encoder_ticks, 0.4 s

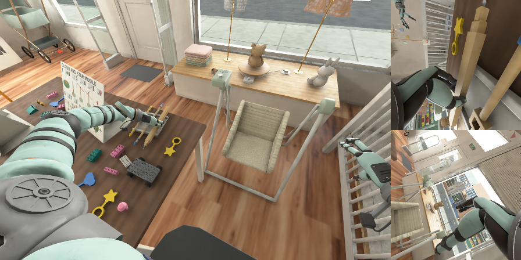R joints 12 46 -10 128 38 -51 19, 504 -233 227, 63 1 -77, 65 54 54, 81, tips 13 -10 103, 18 89 104, 3 90 105. L joints 45 68 -72 49 -24 53 10, 536 492 32, 59 8 -80, -13 99 0, 17, tips 13 -24 104, 17 -53 105, 3 -54 105. Torso joints 239. Base. Head 26 43. Camera 134 38 640, 56 32 -77, 44 -90 -6
2182,2576,1937,3507,2479,1467,2264,81,13,-10,103,18,89,104,3,90,105,2562,2826,1224,2610,1769,2656,2157,17,13,-24,104,17,-53,105,3,-54,105,239,0,0,2048,2346,2542

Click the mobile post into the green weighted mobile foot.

2182,2576,1937,3507,2479,1467,2264,81,13,-10,103,18,89,104,3,90,105,2573,2893,1224,2705,1774,2618,2209,3,13,-36,100,18,-46,103,3,-50,104,239,0,0,2048,2346,2542
